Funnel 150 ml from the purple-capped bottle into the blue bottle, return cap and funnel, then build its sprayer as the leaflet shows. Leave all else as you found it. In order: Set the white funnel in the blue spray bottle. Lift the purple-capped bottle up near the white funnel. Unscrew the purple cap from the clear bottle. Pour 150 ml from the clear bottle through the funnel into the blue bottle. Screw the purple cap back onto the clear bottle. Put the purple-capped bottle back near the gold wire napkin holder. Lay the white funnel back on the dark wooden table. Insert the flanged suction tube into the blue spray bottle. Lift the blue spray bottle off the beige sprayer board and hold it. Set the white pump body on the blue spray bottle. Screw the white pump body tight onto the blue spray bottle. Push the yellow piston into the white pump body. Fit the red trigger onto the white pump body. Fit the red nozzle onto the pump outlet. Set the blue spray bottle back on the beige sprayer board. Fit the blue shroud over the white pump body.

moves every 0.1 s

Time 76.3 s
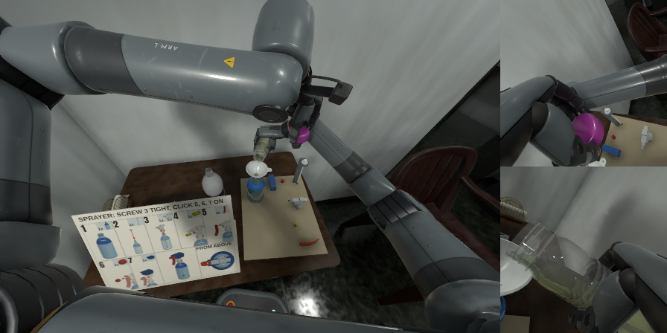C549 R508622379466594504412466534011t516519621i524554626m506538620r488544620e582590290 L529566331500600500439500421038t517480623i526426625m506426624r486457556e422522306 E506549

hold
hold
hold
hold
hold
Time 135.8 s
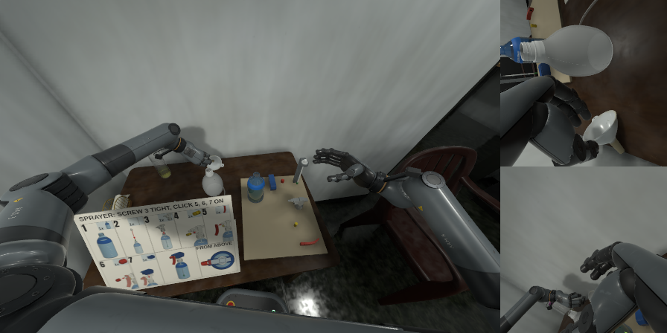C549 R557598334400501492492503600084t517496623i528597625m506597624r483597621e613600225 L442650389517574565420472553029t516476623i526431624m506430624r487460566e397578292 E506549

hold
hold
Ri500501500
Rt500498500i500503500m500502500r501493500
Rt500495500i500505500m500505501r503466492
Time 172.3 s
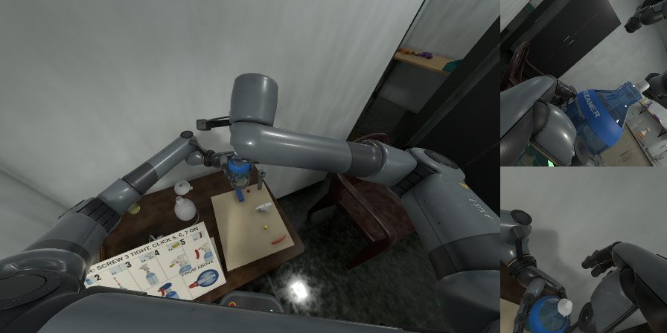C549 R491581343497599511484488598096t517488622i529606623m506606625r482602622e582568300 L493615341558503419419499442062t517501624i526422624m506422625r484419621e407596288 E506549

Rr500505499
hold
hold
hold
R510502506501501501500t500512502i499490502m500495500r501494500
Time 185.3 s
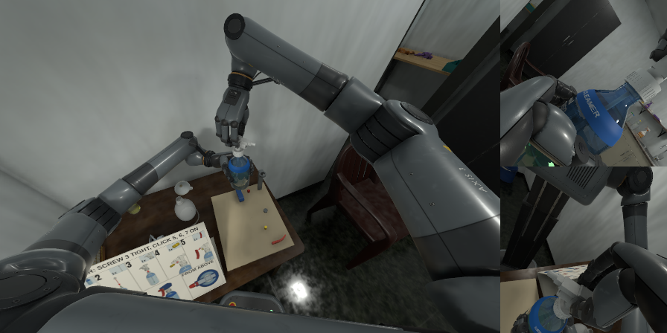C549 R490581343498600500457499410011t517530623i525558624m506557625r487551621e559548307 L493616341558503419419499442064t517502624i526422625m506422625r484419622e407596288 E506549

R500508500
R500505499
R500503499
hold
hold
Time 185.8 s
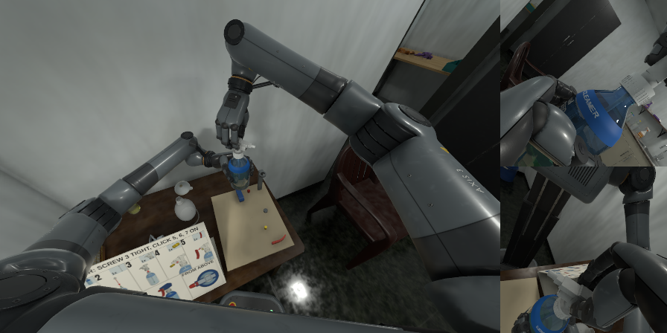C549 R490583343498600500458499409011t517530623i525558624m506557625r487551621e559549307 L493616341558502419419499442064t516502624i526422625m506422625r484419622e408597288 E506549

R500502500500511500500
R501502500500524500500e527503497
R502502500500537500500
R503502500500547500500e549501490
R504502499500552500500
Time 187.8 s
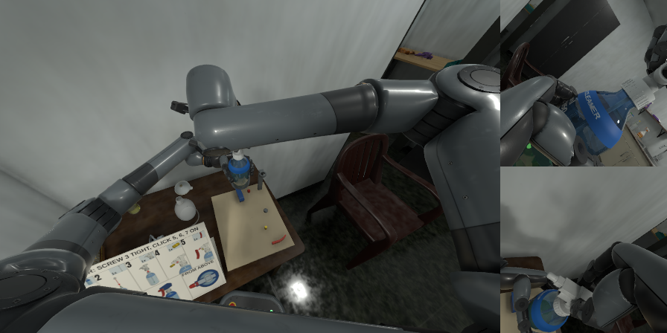C549 R491583342502600501542498591011t517530623i524558624m506557625r487551621e571534303 L493615340558502419419500442064t515502624i526422625m506422625r484419622e408597287 E506549

hold
hold
Rt506529489i499485494r500499500 Lt506473502r499505499
Rt503514496i499492497m500494497
Rt500499500i500500501m500500501r500501500
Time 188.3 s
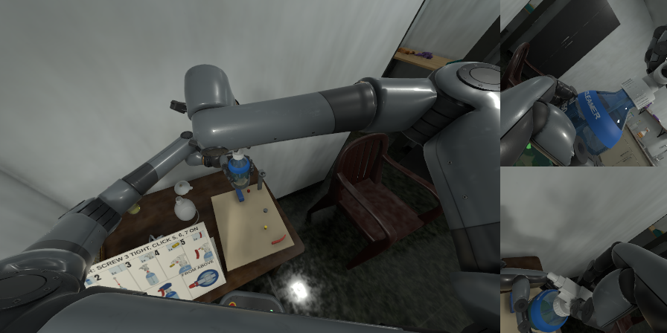C549 R491583342502600501543498590012t517529624i524558624m506558625r487551621e570533303 L493615340558502419419500442063t515502624i526422625m506422625r484419622e407597287 E506549

Ri500501500m500501500
Rt500499500i500502500m500502500r500503500
Rt500498500i500502499m500502499r500503500
Rt500497500i500503500m500503500r500504500
Rt500493500i501510500m500509500r499514500
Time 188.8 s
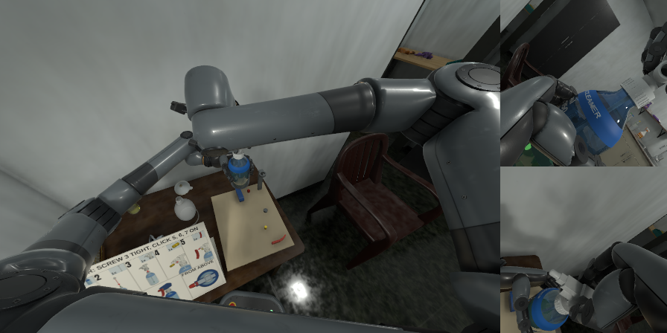C549 R491583342502600501543498590019t517526624i525563625m506562625r487555621e569533304 L493615341558502419419500442064t516502624i526421625m506422625r484419621e407597288 E506549

Ri501512500m500511500r499512500
Rt500497500i501512499m500513499
Ri500504500m500507500r499508500
Ri500499500m500501500
hold
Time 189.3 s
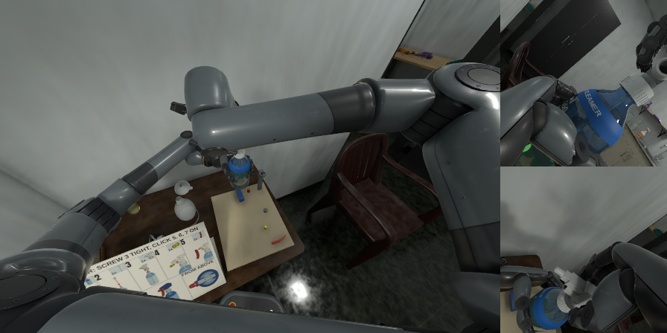C549 R491583342502600501543499590034t517522624i526573625m506573624r485571621e569533304 L493615341558502419419499442063t518502624i526421625m506422625r484420621e407596288 E506549

R500494500m500497500e499494499
R500487500i500499500e498483496
R500485500500493500500e504482494
R500489499500482500500e516491493
R501492499499469500500e529502492
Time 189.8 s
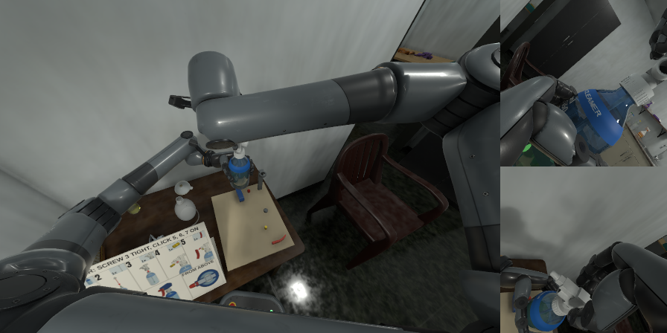C549 R491578342503600501525498597032t517522624i526571625m506571624r485571621e573528302 L493615341558502419419499442063t518502624i526421625m506422625r484420621e408596288 E506549

R502492501499457501500e539511490
R502493502500450501500
R502496501500447501500
R501499500500447501500
R499500501500447501500
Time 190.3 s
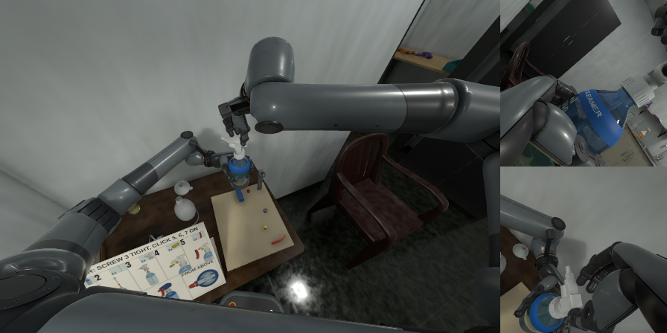C549 R491576343502600502437499578032t517522624i526571625m506571624r485571621e591535295 L493616341558503419419499442063t518502624i526421625m506422625r484420621e407596288 E506549

R498500501499448501500
R499500501499449501500
R499500501500449501500 Lt502474502m500508499r499504500
R499499501500448501500
R498499500500447501500e469515518
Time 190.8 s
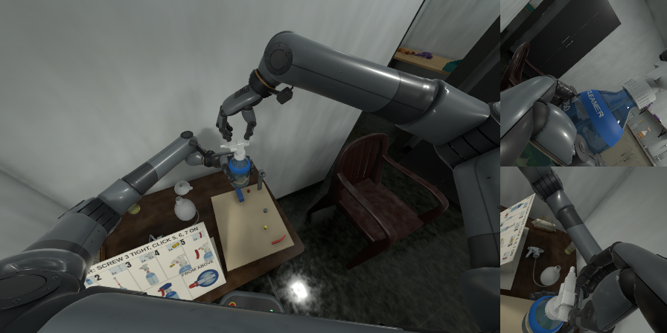C549 R491576343499600502400499493033t517522624i526571625m506571624r485571621e589544298 L493615341558503419419499442064t517502625i527421625m506422626r484420622e407596288 E506549

R497500499500447501500
R497502499500447500500i500499500e454505517
R498506499500447499500e449498514
R499509499500453499500e452496510
R499510499500463500500t499501500
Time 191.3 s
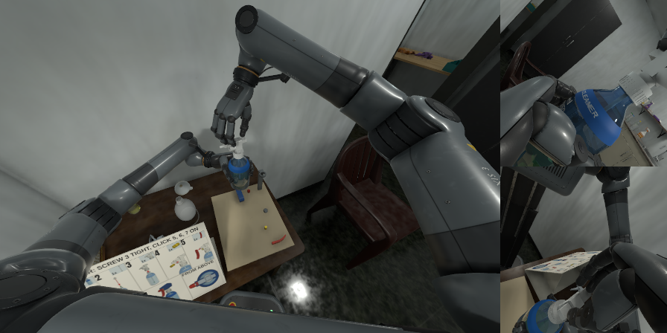C549 R490578343497600500445499417032t518522624i526571625m506571624r485571621e566546306 L493617341559502419419498441063t515502624i526421625m506422626r484419622e408597287 E506549

R500513499500477500500
R501519499500490499500
R501520500 Lt504469501m500510496r500505498
Rt499503500
R500511499t500504500
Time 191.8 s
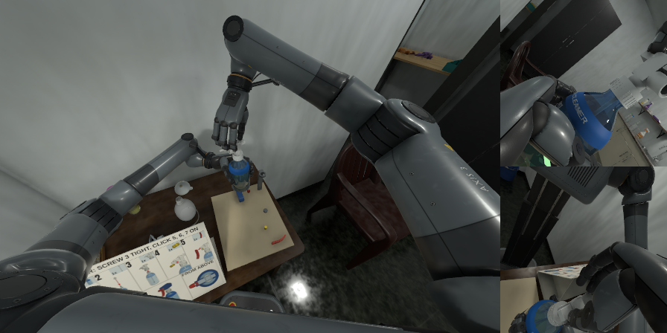C549 R489581343497600500458499409033t516521624i526571625m506571623r485571621e559547307 L493617340558501419419498441060t510499624i526422624m506422625r484418621e408597287 E506549

hold
hold
R502509500t501506500i500495500m500497501r500495500
Rt501505500
Ri500495500m500496501
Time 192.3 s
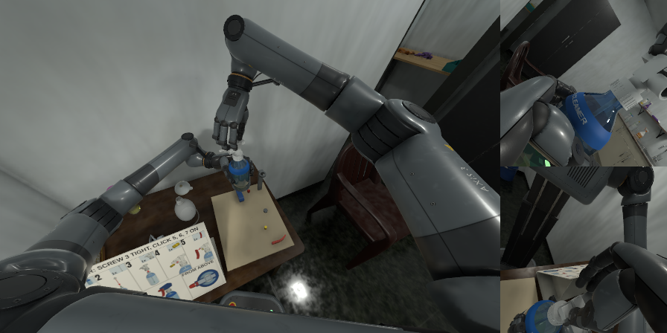C549 R489581343496600500458499409029t516523624i525566625m506572625r486567621e559547307 L493617340558501419419499442060t509498624i526422624m506422625r484418621e408597288 E506549

Rt501505500i500495500m500495500r500495500 Lt508472501r500505500
Ri500495500r500495500
Ri500495500m500494500
Rt501505500i500495500r500495500
Rt501505500i500495500m500495500r500495500
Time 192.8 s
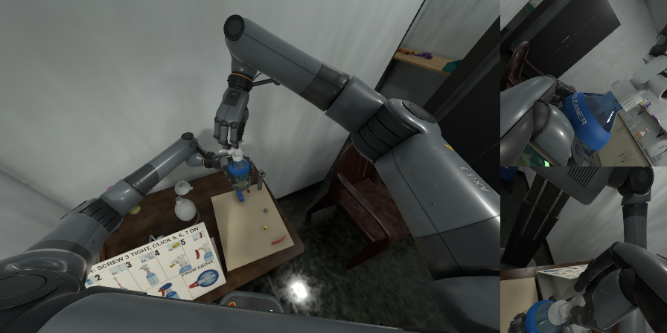C549 R489581343496600500458499409022t516526624i525560625m506569625r486561621e559547307 L493617340558501419419499442059t508498624i526422624m506421625r484417621e408597288 E506549

Rt501505500i499495500m500495500
Rt501506500i499494500m500495500r500495500
Rt501506500i499494500m500495500r500495500
Rt501506500m500495500r500495500
Rt501507500i500499499m500495500r500496500
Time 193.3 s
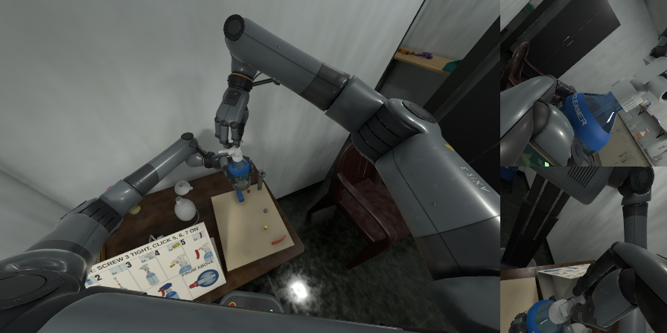C549 R489581343497600500458499409014t515528624i524554626m506564625r487554621e559547307 L493617340558501419419499442059t507498624i526422624m506422625r484417621e408597287 E506549

Rt501508500i500499499m500495500
Rt501509499m500495500
Rt502509499m500495500
Rt502509499m500494500
Rt502506499m500499499r500499500
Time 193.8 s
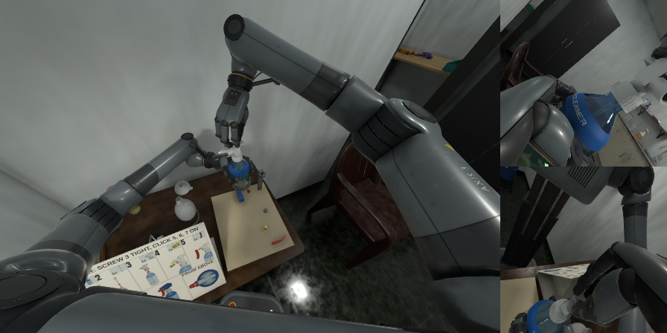C549 R490581343497600500458499409010t515531625i524555625m506560626r487552621e559547307 L493617340559501419419500441059t506498624i526422624m506421625r484417621e408597287 E506549

Rt503516495i499492497m500496498
Rt504527489i499486494m500493496
Rt506535484i498481491m500490495
hold
R501510499499506499500t506532486 L500496500501498502500
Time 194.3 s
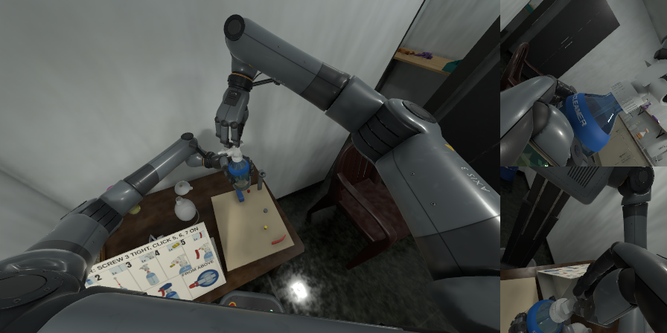C549 R490581343497600500457499410007t514535623i524554625m506562625r487551621e560547307 L493617340559501419419500441059t506498623i526422624m506421625r484417621e408597287 E506549

R501510500499517499500 L500496500501495502500
R502510500500530498500 L500496500500491502500
R503510500500543498500 L500495500500487502500
R504510499499551499500e554499485 L500496500501485502500
R505511499499554499500 L500496499501484502500
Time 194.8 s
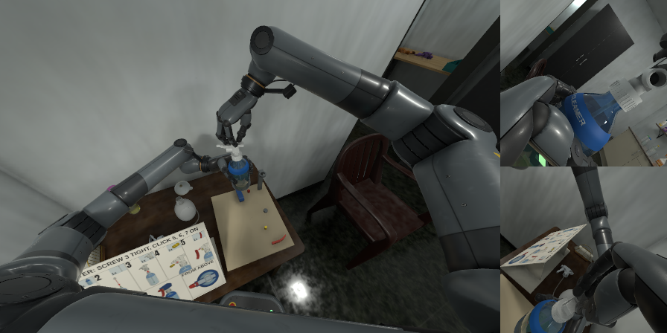C549 R490581343497600502410498457006t511535623i524553624m506563624r487551621e577548303 L494616341574502433433499426059t507498624i526422624m506421625r484417621e401598280 E506549

R505511499499554498500 L499496499501484502500e483503475
R504511499499553498500t509530488i499484493m500488497 L498496499501484501500e486504474
R503512498499551498500t508525491i499487494m500490498 L497496500501485501500e486501476
R504513498499549498500t507520494i499489496m500491499 L497496500502485501500
R504513497499548498500t507518494i499490496m500492499e509498494 L498495500502485501500
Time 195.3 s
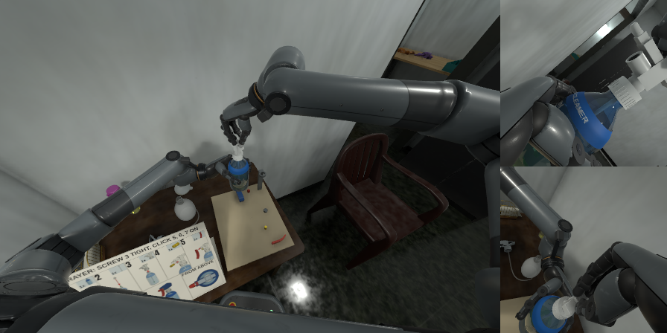C549 R490581343499600503412498547006t512535624i524553625m506562624r487551621e594537295 L494616342590502457457498410059t511498624i526421624m506422625r484419621e395600268 E506549

R504513497499550498500e500508502 L499495500502485501500
R504514498499552499500 L499496500502484501500
R502513498499553499500 L499496500502483500500
R501513497498554499500t506522493i499490496m500493499 L498496500502484500500
R500512496498554498500t506523492e459489517 L498495499502484500500
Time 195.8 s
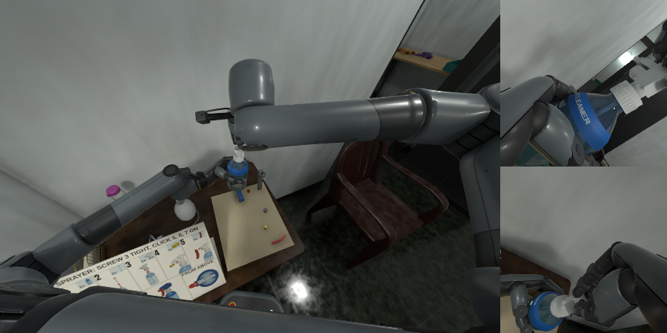C549 R491581343500600502488498599006t513533624i524551624m506560624r487551621e586537299 L493616343599503484484498401059t509497624i526421624m506422625r484419621e389599258 E506549

R501512496499551498500t506524491i499489495m500493498e456485514 L499495499502484500500
R501511497500542498500t507526491m500493498e462492511 L500496499501487500500
R501511497500530499500e472500508 L501496499501492501500
R502511498499515499500t507527490i499488495m500492498r500499500 L501496500500496501500
R502511498499505499500
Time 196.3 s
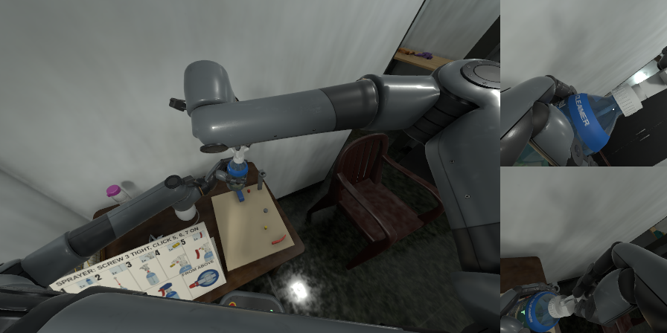C549 R491581342502600501542498591006t512534624i524552624m506561624r487551621e570532303 L493616344600502502502499400059t507497624i526421624m506422625r484419621e388597254 E506549

hold
Rt508528489i499487494m500491497
Rt508527490
Rt507517494i500496497m500496498r499506501 L500496500500500501500
Rt506500499i501512501m500505500r499514501
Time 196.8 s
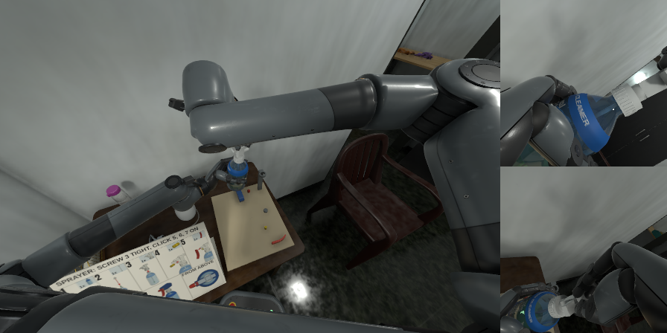C549 R491581342503600501542498591006t512534624i524552624m506561624r487553621e569532303 L493616344600502502502499400059t507497624i526421624m506422625r484419621e388598254 E506549

Rt504490500i501515501m500508500r498518501
Rt504487500i502518501m500510501r499512500
Rt504486501i502517500m500511502r499508499 L500497499
Rt504485501i501507499m500513503r500505499
Rt504484502i500501500m500514504
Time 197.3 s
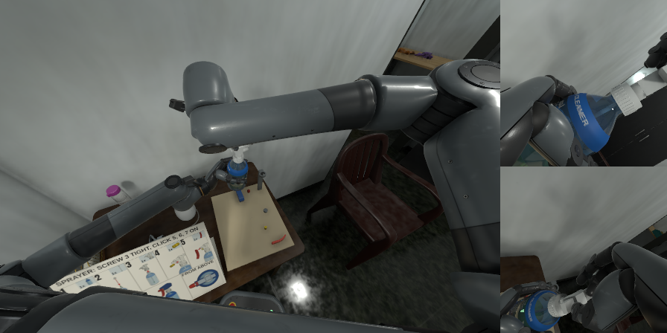C549 R491582342503600500542498591024t517528622i526573624m506565621r485570621e569532303 L493616344600502502502500400059t507497624i526421624m506422625r484419621e388598254 E506549

Rt503484502m500514504
Rt502488501
R500506499t499500501
R500500499t498512499i500497499m500503503e501490497
R500494499499498501500t499522497i499493498m500499502e504482494 Lm500510498r500505499
